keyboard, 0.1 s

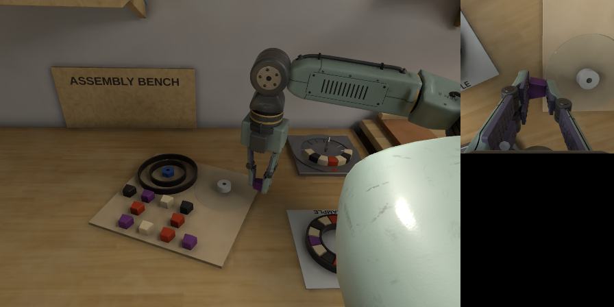R 79 472 587, 0 100 -1, -93 0 37, 21. Base. Camera 543, 2 57 82, 100 -3 0

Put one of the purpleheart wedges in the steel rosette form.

> d9 f1 w13 e10 x5
